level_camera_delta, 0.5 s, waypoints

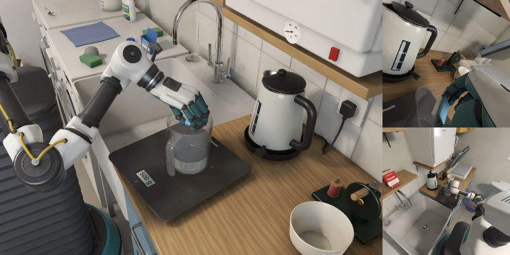R 5 541 734, 27 96 0, 90 -26 -36, 36, tips 14 20 124, 21 72 126, 5 71 126, -13 65 122, -27 67 110. Camera 1605, 0 61 79, 100 0 0

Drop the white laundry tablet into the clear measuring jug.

R502501502500500500486t501510498i500495499m500495499r500500500l500500500
